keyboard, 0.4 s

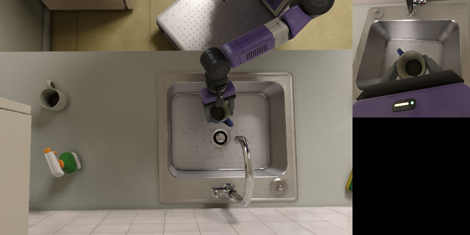R 172 1160 111, 17 84 -51, -95 0 -31, 76. Camera 2159, 1 100 9, 100 -1 0

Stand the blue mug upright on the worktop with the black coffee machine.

> a10 r13 x10
